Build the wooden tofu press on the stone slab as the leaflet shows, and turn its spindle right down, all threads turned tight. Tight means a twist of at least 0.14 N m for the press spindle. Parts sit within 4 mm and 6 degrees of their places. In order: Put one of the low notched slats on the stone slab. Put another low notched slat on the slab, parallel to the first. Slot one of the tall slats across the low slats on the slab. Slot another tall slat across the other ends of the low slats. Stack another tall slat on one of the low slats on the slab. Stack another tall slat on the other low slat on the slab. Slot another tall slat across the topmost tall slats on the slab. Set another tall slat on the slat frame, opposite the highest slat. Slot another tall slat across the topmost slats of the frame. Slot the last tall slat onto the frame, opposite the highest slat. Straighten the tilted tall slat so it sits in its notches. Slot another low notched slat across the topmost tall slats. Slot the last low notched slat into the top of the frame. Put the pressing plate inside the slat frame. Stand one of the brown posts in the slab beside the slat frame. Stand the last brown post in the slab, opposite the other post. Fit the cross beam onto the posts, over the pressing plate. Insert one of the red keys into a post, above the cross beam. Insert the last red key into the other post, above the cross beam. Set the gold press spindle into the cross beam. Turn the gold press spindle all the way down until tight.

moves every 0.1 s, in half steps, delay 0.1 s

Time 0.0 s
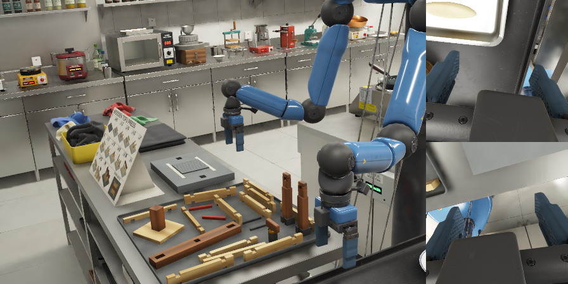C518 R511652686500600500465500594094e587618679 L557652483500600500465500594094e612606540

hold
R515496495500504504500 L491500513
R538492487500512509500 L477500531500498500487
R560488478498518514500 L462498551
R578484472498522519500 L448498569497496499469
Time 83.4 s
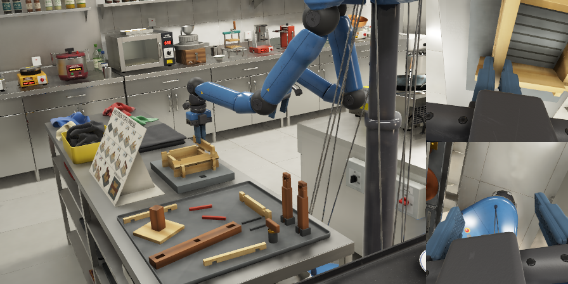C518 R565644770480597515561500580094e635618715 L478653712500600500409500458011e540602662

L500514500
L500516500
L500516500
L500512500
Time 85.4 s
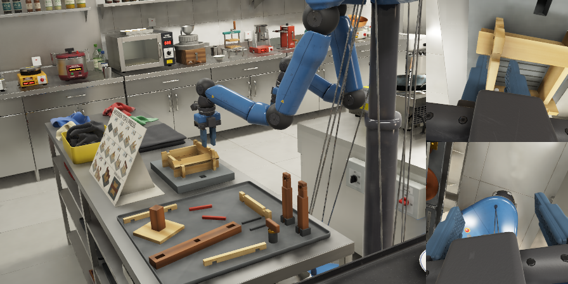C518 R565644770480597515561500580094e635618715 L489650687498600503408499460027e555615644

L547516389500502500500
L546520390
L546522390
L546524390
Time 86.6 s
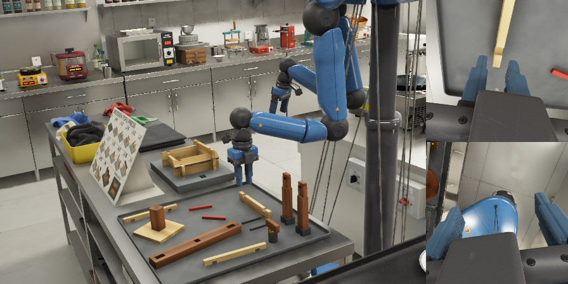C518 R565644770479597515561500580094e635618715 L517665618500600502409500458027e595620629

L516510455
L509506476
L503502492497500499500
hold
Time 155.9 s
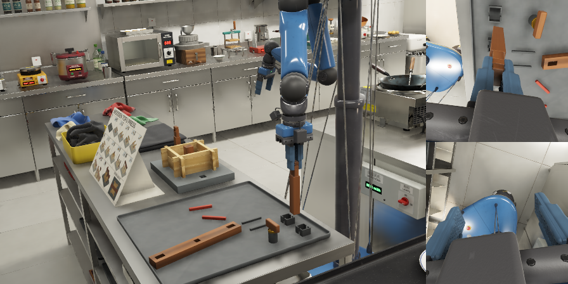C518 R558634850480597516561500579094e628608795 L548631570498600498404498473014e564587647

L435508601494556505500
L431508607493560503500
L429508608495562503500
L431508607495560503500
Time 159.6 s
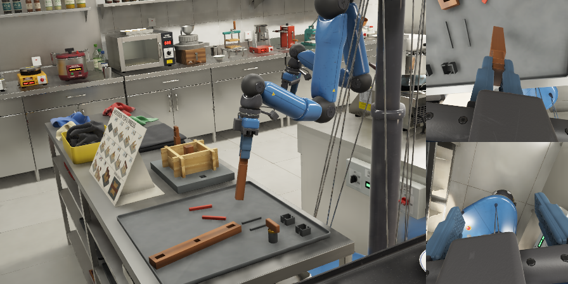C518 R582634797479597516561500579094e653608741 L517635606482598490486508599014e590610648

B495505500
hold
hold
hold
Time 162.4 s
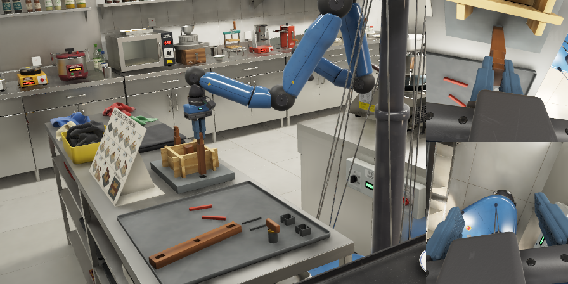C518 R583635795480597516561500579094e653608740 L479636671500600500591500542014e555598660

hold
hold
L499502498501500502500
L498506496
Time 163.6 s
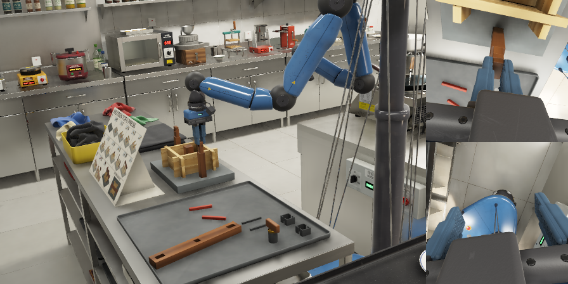C518 R583634795480597516561500579094e653608740 L478640671500600500591500542013e556599659

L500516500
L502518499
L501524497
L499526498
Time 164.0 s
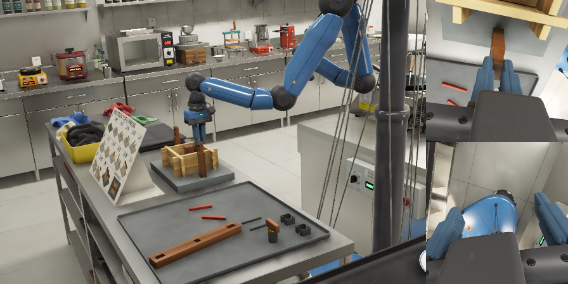C518 R584634795479597515561500579094e653608740 L479641671499600500591501542013e556599659

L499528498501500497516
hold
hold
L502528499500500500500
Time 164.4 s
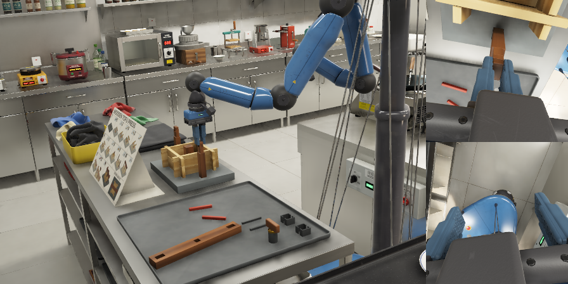C518 R584634795479597515561500579094e653608740 L478641671499600501591500542013e555599659

L502528499
hold
hold
L503494501
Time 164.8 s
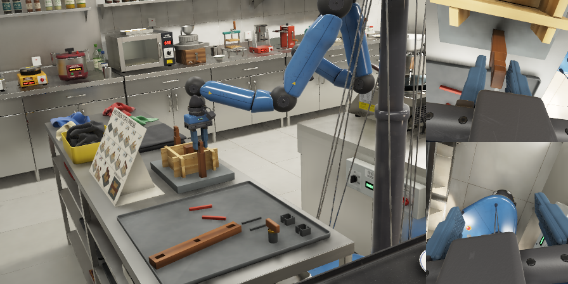C518 R583635795480597516561500579094e653608740 L478645671500600501591500542029e557600659

L503492501
L500482500
L499470498
L500466491500496500500
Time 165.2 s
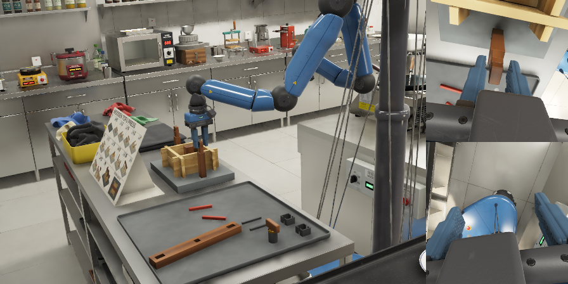C518 R583634795479597516561500579094e653608740 L479641671499600501591500542029e556599659

L505468482500492500500
L511480466500482500500
L517498446500470500505
L523520421501460502500
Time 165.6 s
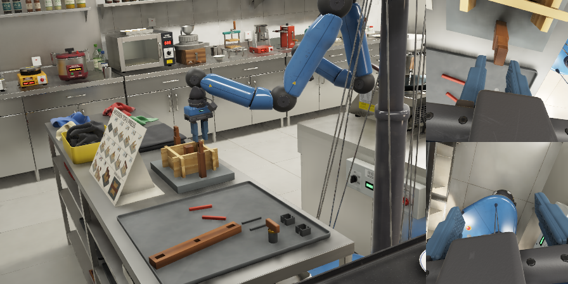C518 R583635795480597515561500579094e653608740 L480636665499600501586501551029e558600656

L526534404501450502510
L528542394502444499500
L528542390502442499511
L530542389500442500500
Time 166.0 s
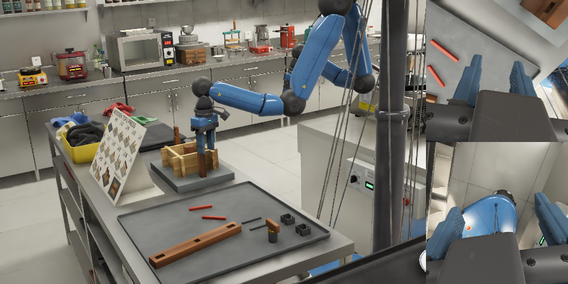C518 R583634795480597515561500579094e653608740 L486644644498600502560500580045e565604648

L530542389500442500505
L529540387499440498500
L528540385499440498504
L526540386499442498500
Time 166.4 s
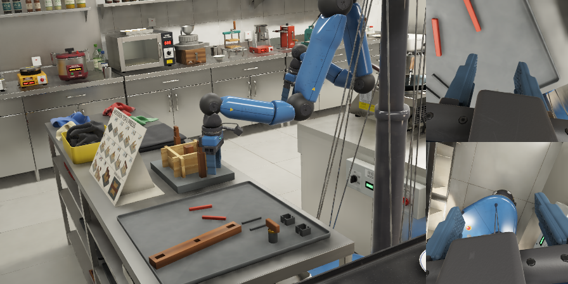C518 R583634795480597515561500579094e653608740 L492653619499600501518499598054e569604641

L527540388499442498500
L527538388497440499500
L526538391497442499500
L524534400499448498500
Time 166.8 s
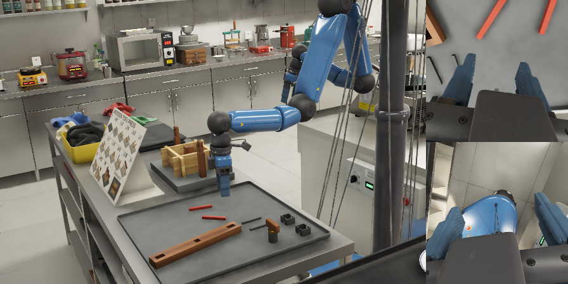C518 R583634795480597515561500579094e653608740 L498662594499600501473499596054e567602632

L522530415499456498500
L515522433497466499500
L509514454498476501500
L504506476498486501500
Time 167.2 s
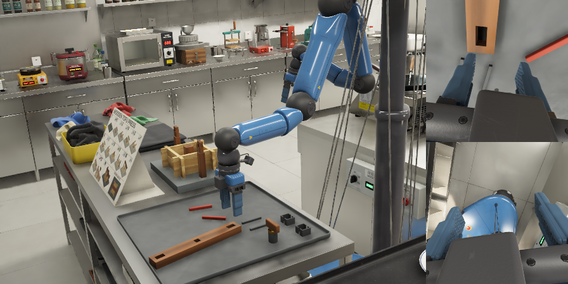C518 R583634795480597516561500579094e653608740 L503668576500600501445500583054e565599624

hold
hold
hold
B500501500
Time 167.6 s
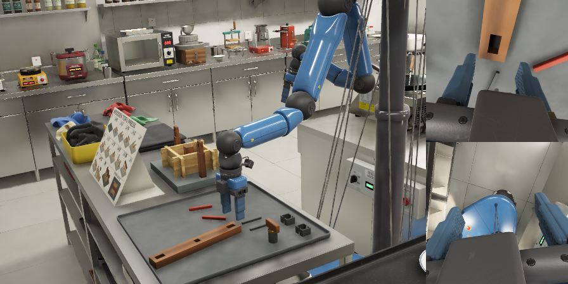C518 R583634795480597516561500579094e653608740 L503669575500600500441500581054e565599624

B505508500
B513521499
B520533499
B524540499
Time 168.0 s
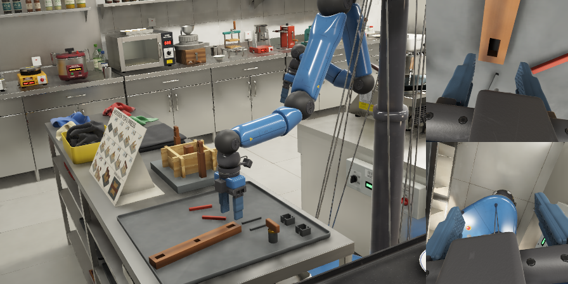C518 R580635792479597515561501579094e646608734 L499667572499600499442500581054e558599618

B525542499
L496506495 B522536499
B514524499
B506510499
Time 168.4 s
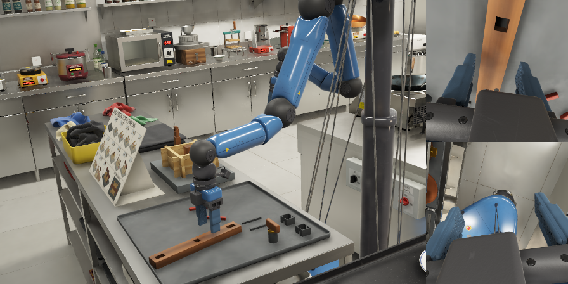C518 R561634777480597516561499579094e632608722 L481671557501600501442500581054e543599607

hold
hold
hold
hold
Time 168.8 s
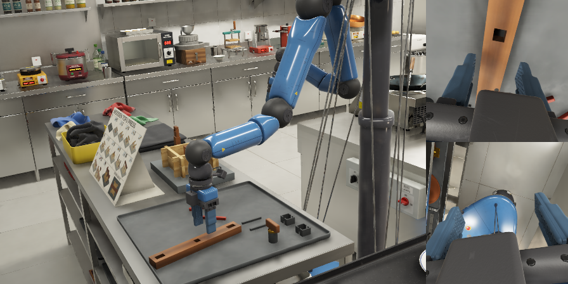C518 R564635778479597515561501579094e632608722 L482668559500600500442500581054e543599607

hold
hold
hold
hold
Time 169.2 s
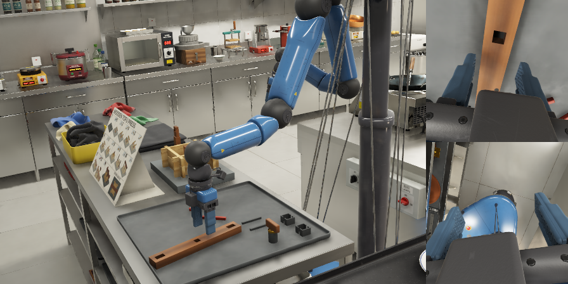C518 R561634776480597516561500579094e632608722 L480670557500600500442500581054e543599606

hold
L503506501 B500500500
L502520499
L500528496
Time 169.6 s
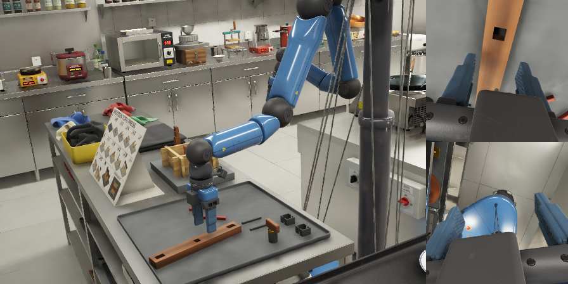C518 R563635778479597515561500579094e632608722 L482670558500600500442500581054e543599606

L501530497
L503526501
L504522503
L501518502
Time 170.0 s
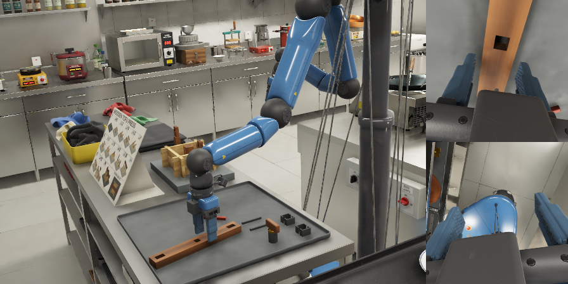C518 R562634777480597516561500579094e632608722 L482676557500600500442500581054e542598606

L500516500498500501460
L500510500500500500460
L500504500500500500460
hold
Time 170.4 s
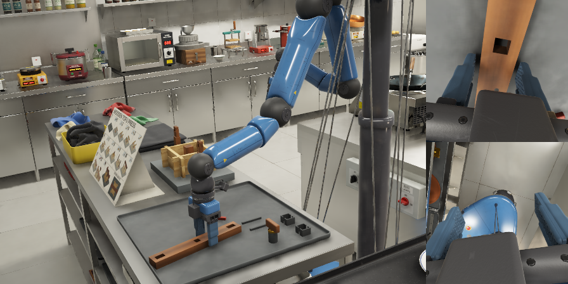C518 R562634777480597516561500579094e632608722 L482679557500600500442500581054e542598605

hold
hold
hold
L500500500500500500460
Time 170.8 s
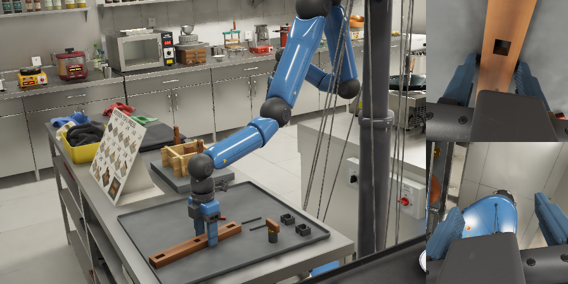C518 R562634777480597516561500579094e632608722 L482679557500600500442500581040e542598605

L499500498500500500490
L499500498500500500490
L500498500500500500490
L500486504500498500500
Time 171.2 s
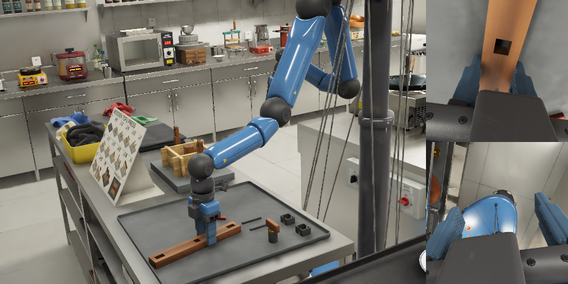C518 R562634777480597516561500579094e632608722 L482679557500600500442500581039e542598605

L497472512500496500500
L493462528500490500500
L490456549502482499500
L484456578502474499500
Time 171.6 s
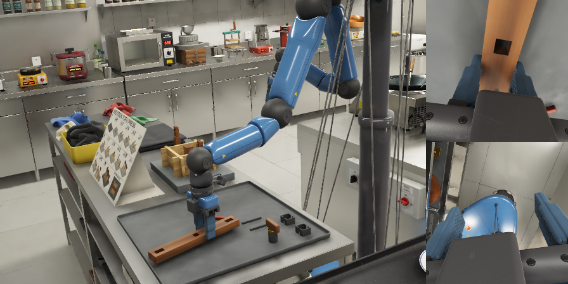C518 R562634777480597516561500579094e632608722 L481673562500600500437500578039e544601610

L479458601502468499500
L478460612502464499500
L476460619502460499500
L476460624502460499500
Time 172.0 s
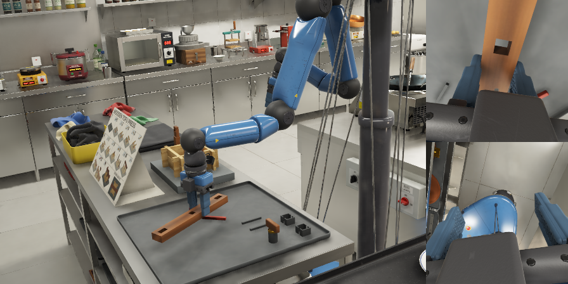C518 R562634777480597516561500579094e632608722 L476664584501600501419500559039e548604620

L476458624502462499500
L476458624500462500500
L479460625500462500500
L482460626502462499500
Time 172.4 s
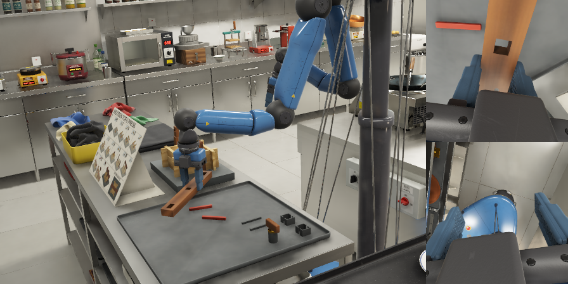C518 R562634777480597516561500579094e632608722 L471655611501600501405501533039e548605629

L482460626502464499500
L482462626500466500500
L482462626500466500500
L483462628500468500500
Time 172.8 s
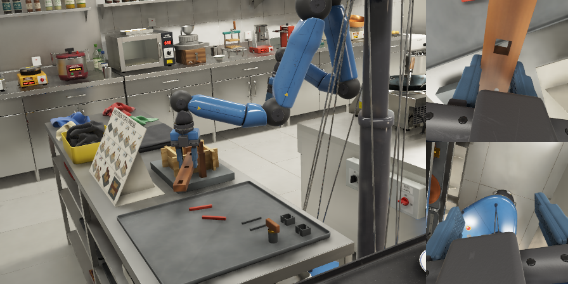C518 R562634777480597516561500579094e632608722 L467646639502600501400501506039e544604637

L485462628501470502500
L487464628501472502500
L490466629500472500500
L491466628500472500500
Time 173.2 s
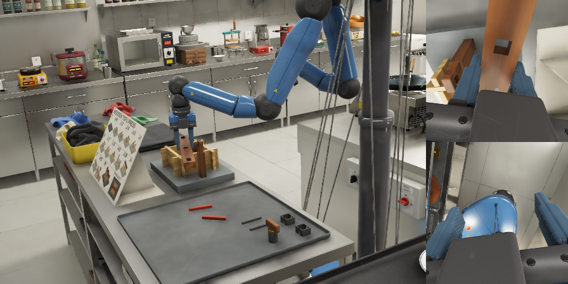C518 R562634777480597516561500579094e632608722 L464639667501600500402501482039e537600647

L493468627501476502500
L494472620501478502500
L496476608500480500500
L497488588500486500500
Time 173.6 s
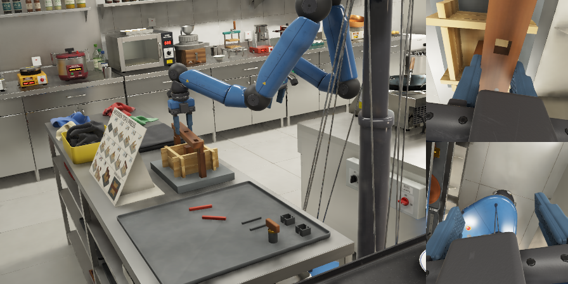C518 R562634777480597516561500579094e632608722 L463632694500600500407500464039e531593660

L498500563501490502500
L500512538
L500516518500498500500
L501510506
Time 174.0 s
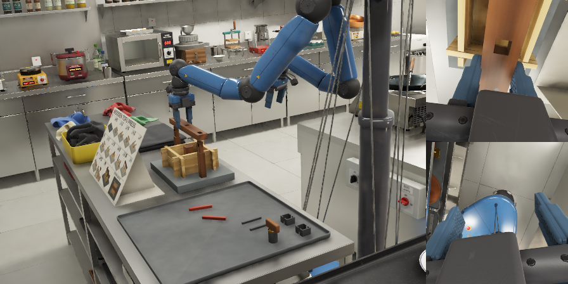C518 R562635777480597516561500579094e632608722 L463634706500600500409500458039e529590665

L500502500
hold
hold
L498496501
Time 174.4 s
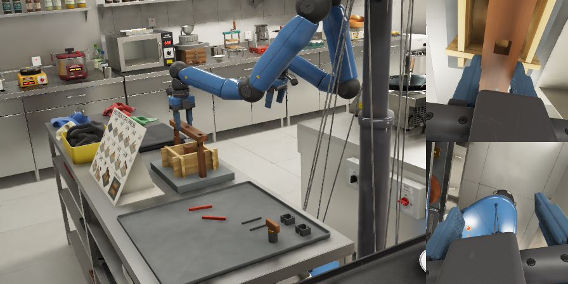C518 R562634777480597516561500579094e632608722 L462635707500600500409500458039e529590665

L496496500501500502500
L497500499
L500506500
L500510500
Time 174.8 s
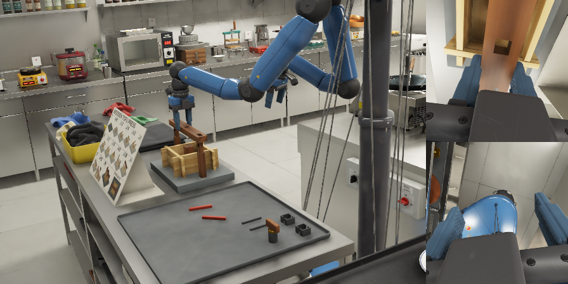C518 R562634777480597516561500579094e632608722 L462635707499600501409500458039e529590665

L500514500
L502516499
L502514499
L500508500
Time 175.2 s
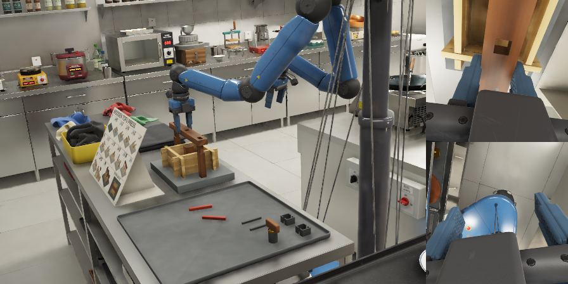C518 R562634777480597516561500579094e632608722 L462639707499600501409500458039e530591665

hold
hold
L502510499
L502524499
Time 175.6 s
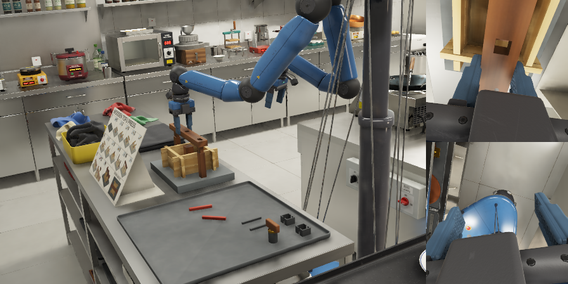C518 R562634777480597516561500579094e632608722 L462640707499600501409500458039e530591665

L500528500
L500526500
L500520500
L502514499
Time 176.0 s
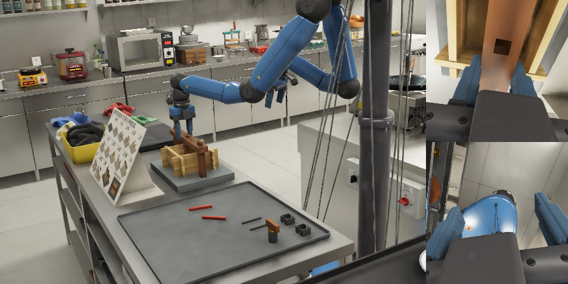C518 R562634777480597516561500579094e632608722 L462646707499600500409500458039e530591664

L502508499
L500506500503500501516
hold
hold
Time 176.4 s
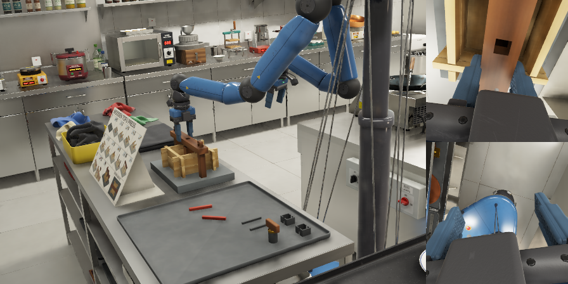C518 R562634777480597516561500579094e632608722 L462647707500600500409500458046e530591665

hold
hold
hold
L502494499
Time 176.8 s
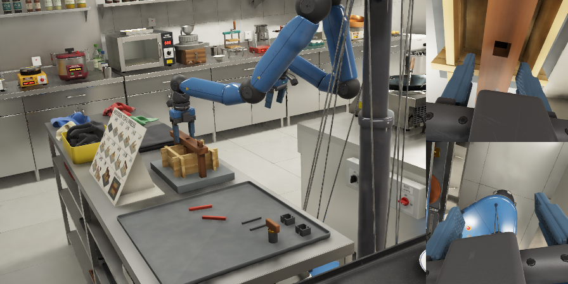C518 R562634777480597516561500579094e632608722 L462648706499600501409500458055e530591664

L502482499
L501470497
L497462488
L494460474500498500500
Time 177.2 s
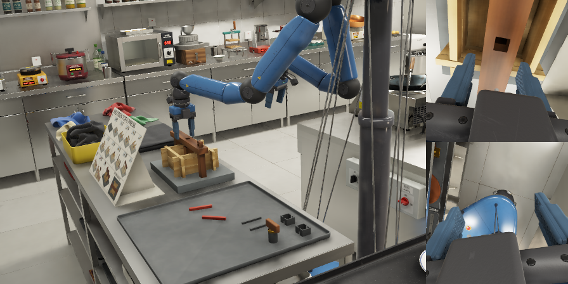C518 R562634777480597516561500579094e632608722 L462642705499600501409500458055e530591664

L493466448498494501500
L491474425498492501495
L495484405498492501500
L503494388498490501489
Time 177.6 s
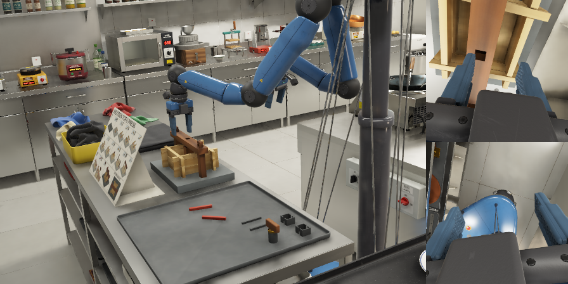C518 R562635777480597516561500579094e632608722 L460636690498600500412499453050e532595656

L511504382496488502500
L519510381496486500494
L529518383496484497500
L538526387496482497494
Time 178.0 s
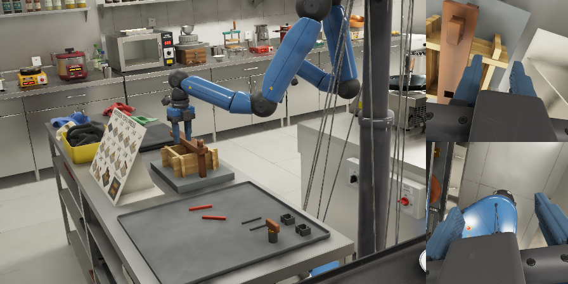C518 R562634777480597516561500579094e632608722 L464638664498600499417498444038e540601645

L541534390496480495500
L542540392497478493495
L543546394496476491500
L541552395495472489497
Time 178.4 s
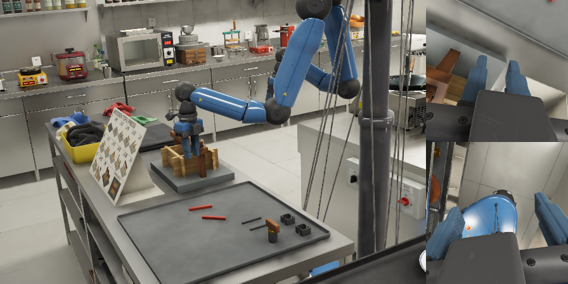C518 R562634777480597516561500579094e632608722 L474647640504600496428500431027e549606637

L533556396494468487500
L527556397491468486500
L517558399491466485500
L507558402491462485500
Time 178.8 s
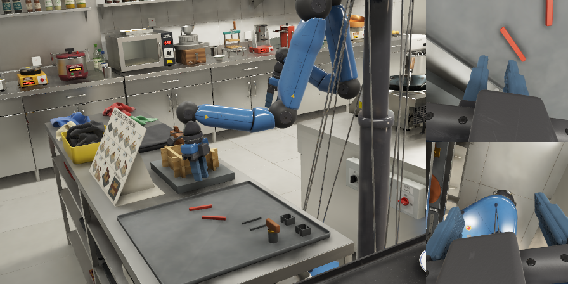C518 R562634777480597516561500579094e632608722 L480659617515599494447503415024e550606631

L500552410489464485500
L492544422489470485500
L488532442490476489500
L489522459492482493500
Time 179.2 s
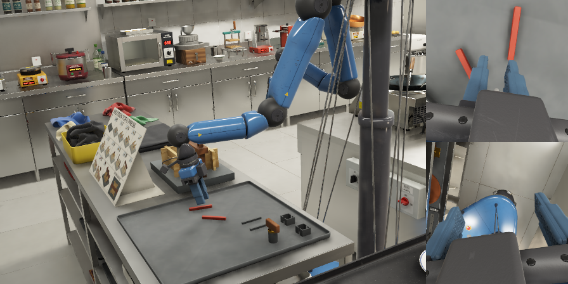C518 R562634777480597516561500579094e632608722 L479670600528596493469502405024e539601624

L494510478
hold
hold
hold
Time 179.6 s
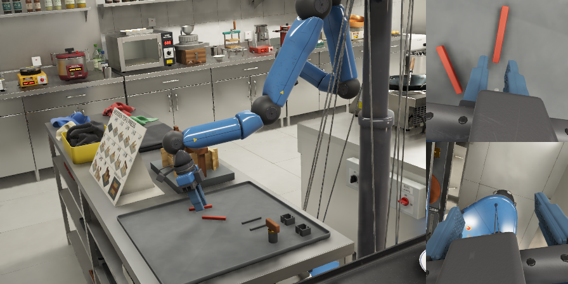C518 R562634777480597516561500579094e632608722 L479671597530595492473500404024e537600623

hold
hold
L497500499
L497500499
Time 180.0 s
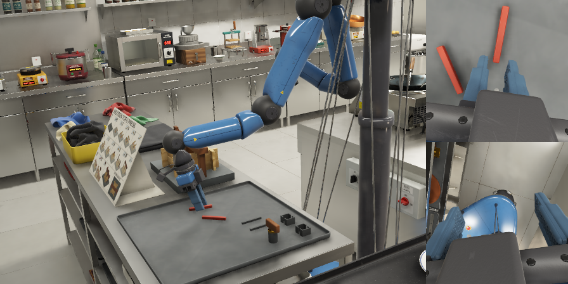C518 R562634777480597516561500579094e632608722 L478671597530595492473500404024e537600623

L498500501
hold
hold
hold
L504510498
